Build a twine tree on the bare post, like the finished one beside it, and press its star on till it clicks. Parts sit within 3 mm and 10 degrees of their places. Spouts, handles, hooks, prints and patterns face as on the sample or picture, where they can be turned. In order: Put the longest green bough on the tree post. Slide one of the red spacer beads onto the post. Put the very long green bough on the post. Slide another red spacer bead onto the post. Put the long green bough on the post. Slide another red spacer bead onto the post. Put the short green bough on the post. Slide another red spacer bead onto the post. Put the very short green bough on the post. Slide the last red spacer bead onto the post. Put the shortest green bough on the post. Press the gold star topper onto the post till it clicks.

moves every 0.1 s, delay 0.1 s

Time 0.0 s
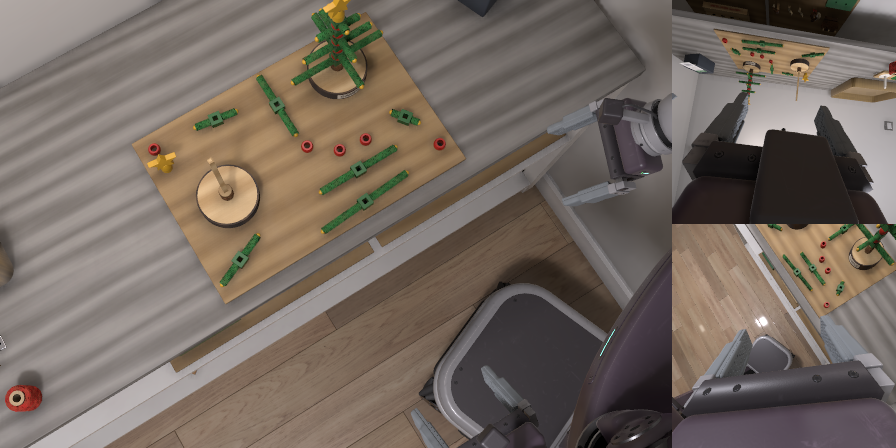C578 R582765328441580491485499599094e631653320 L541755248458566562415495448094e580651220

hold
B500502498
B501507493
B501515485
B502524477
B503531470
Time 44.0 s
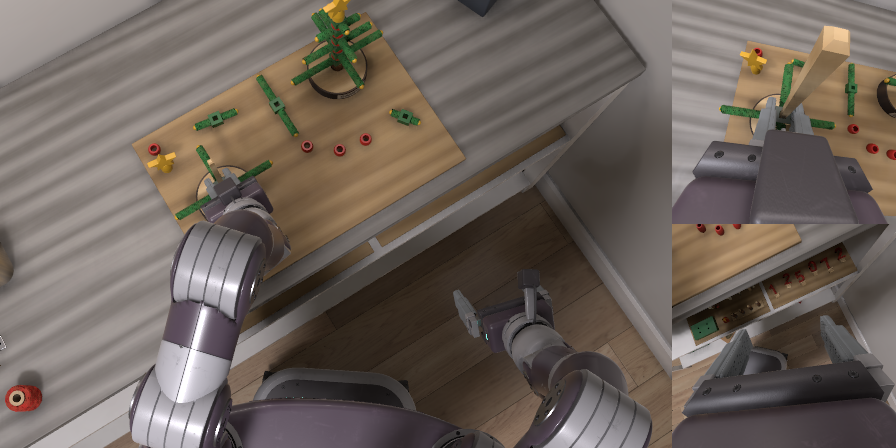C578 R565805290483580557595499530094e564693240 L455815335461568562584500554037e473710279

hold
L500498499
L502495496
L506491491
L513485485
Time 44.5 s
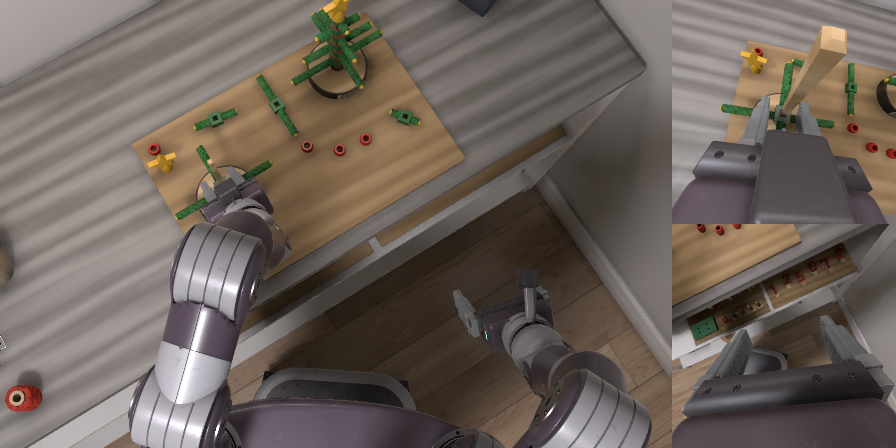C578 R565805290483580557595499530094e564693240 L456814334461568562584500554039e473710279

L521481482
L529483485
L535489494
L538500508
L539511519499500500503
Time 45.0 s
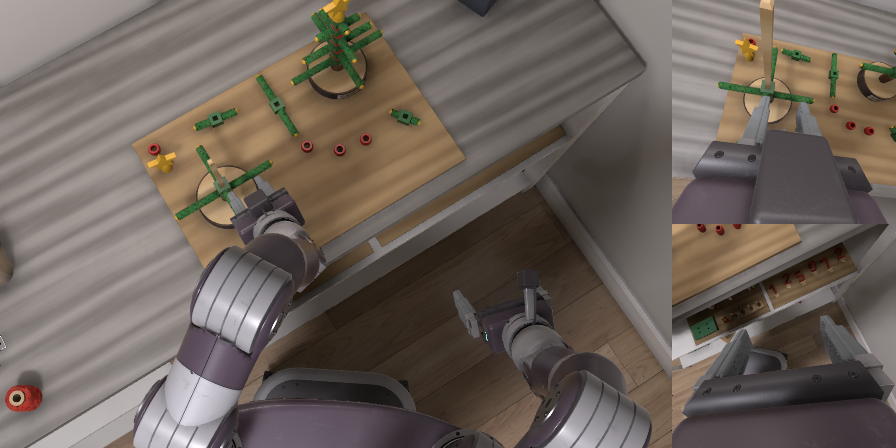C578 R565805290483580557595499530094e564693240 L470807329461568562584499554039e480704271

L536518527
L531522532500499500500
L527526535
L523527535
L517527533
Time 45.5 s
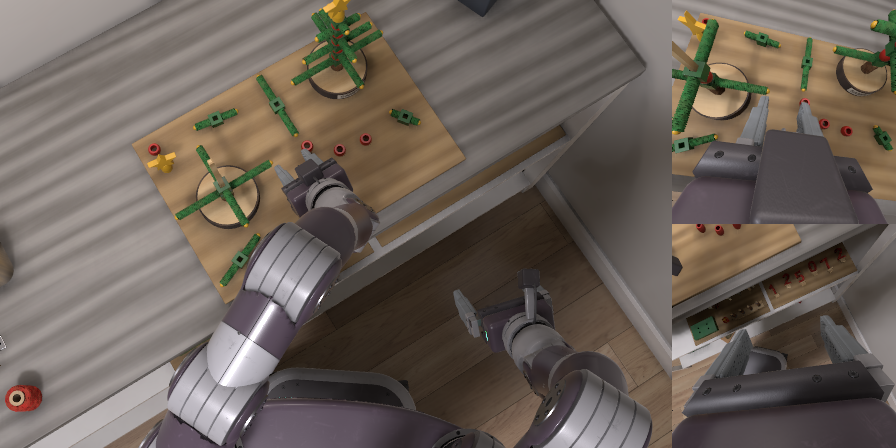C578 R565805290483580557595499530094e564693240 L487819345459568560583501556042e492717280

L511524529
L505518521
L501511514
hold
L499500502
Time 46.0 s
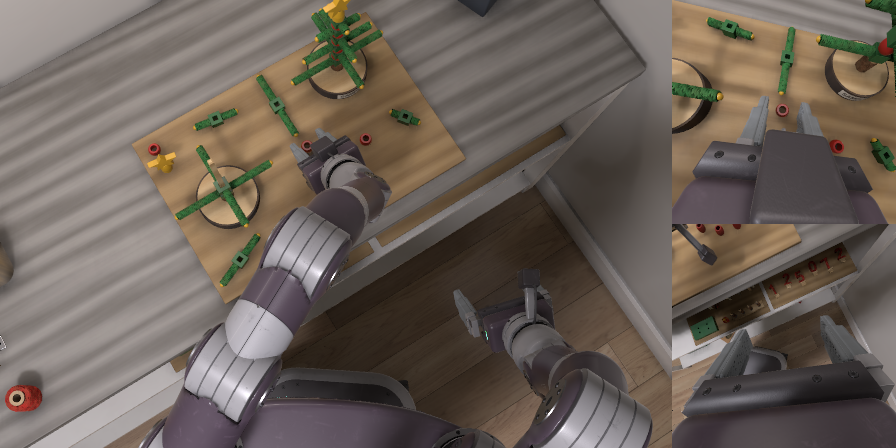C578 R565805290483580557595499530094e564693240 L491829357459568560583501556042e495732288

hold
hold
L499502501
L498506502
L496510503
L495513504
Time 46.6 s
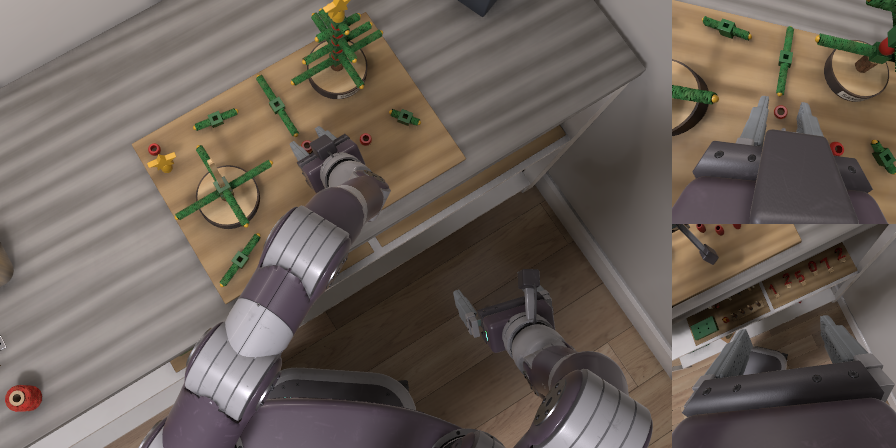C578 R565805290483580557595499530094e564693240 L491830358460568561583500555042e495733289

L496511503
L498507501
hold
hold
L499499499
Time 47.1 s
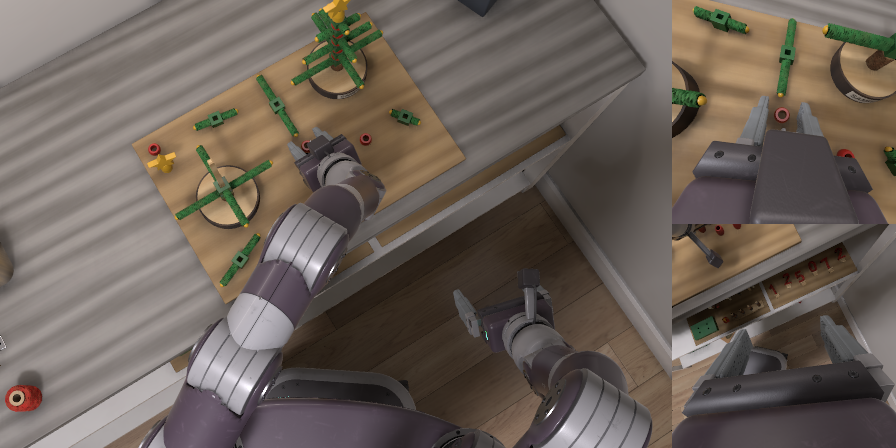C578 R565805290483580557595499530094e564693240 L490835359460568561583500555042e495738291

L499499499500500500488
hold
hold
hold
hold
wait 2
